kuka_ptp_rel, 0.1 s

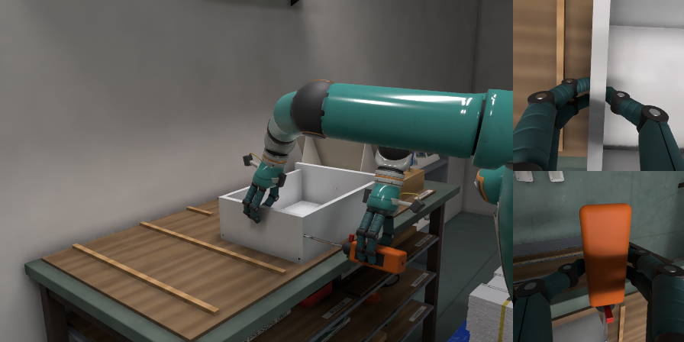R joints 96 30 -79 109 78 -66 11, 358 106 77, 1 33 -94, 1 94 33, 35, tips 0 -21 142, 12 31 148, -12 31 148. L joints 107 39 -95 66 -92 61 -38, 670 106 104, 35 0 -94, -2 -100 0, 8, tips 0 12 144, 12 -14 146, -12 -13 146. Torso joints 454. Base. Camera -44 943 480, 63 -74 -24, -76 -65 -3

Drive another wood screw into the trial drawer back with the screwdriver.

R: PTP_REL {A1 -0.02, A2 0.04, A3 0.07, A4 -0.39, A5 0.21, A6 0.02, A7 -0.48}
R: GRIP(20.4)
L: GRIP(0.0)
